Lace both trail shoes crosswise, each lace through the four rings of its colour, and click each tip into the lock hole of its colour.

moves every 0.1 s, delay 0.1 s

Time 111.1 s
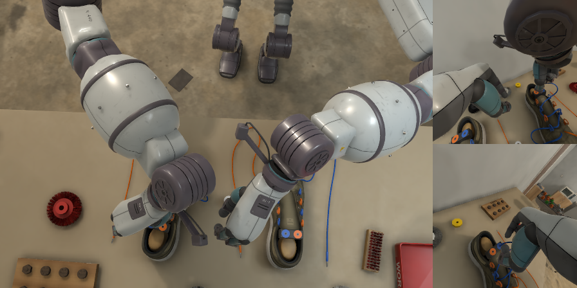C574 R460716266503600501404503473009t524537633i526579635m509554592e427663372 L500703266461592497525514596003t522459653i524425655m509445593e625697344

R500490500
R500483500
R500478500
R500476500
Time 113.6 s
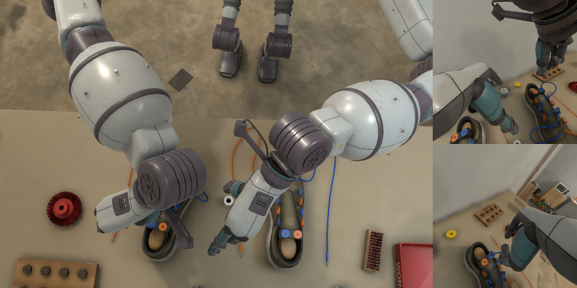C574 R454702266503600497401502483007t524538633i526577635m509554593e428657374 L499704268462592496525514596076t522506653i522374654m509445593e625697344

R450510496491523499500t500504498i500496498m500500499 L490501514500499498500t499489500i499510501
R458518497492519500500t500499501i500502501m500500502 L489501515499500498500t499489500i499511500
R474533498495513500500t500499501 L491502514499500498500t500490499i500510500
R489546499498506501500m500500501 L491502515500500498500t501490494i500511500
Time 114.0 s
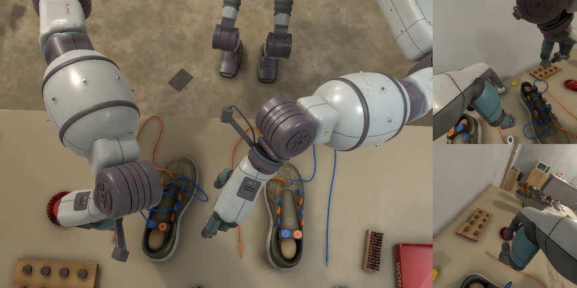C574 R434708264501599484401504514002t525542632i527575634m508554592e421662376 L495704274464593495525515596056t521492653i521387655m509445593e624697343

R496554499499502501500 L491503513500499498500t502488486i500511494
R499555500 L492505511t502489482i501511488
R500555501e495523497 L494508508500500499500i503510483
R500551501e497521497 L498511504t501494493i503509486
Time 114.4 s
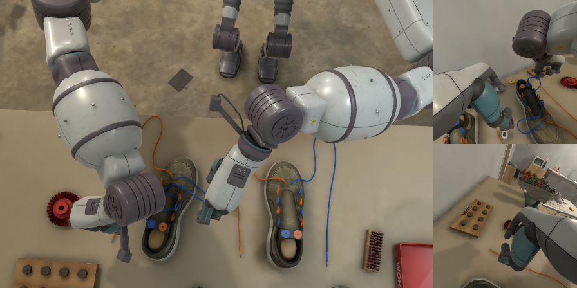C574 R433732263500598482402503517004t524541633i527576635m508554593e418673375 L491706280466594494524515596033t524477638i522403646m509445593e622697342

R501542500e498518498 L500510501t500493497i502509492
R500532500 L500506500t500490499i501509497
R500521500 L500502500i501510499
R500511500 Li501510500
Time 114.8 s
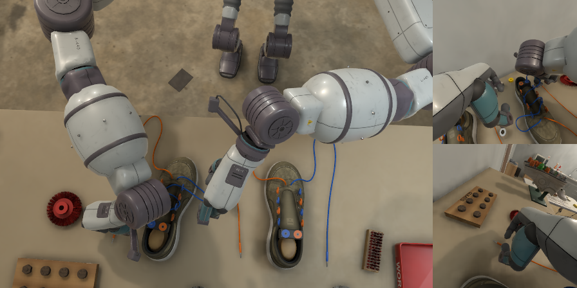C574 R433749263500598482402503517004t524541633i527576635m508554593e417681374 L491709280466594494524514596019t524469633i525414635m509445593e622698343

R500505501 Lt500496500i500505500
Lt500494500i500505500
Li500501500
Lt500503499i500503499m500500499
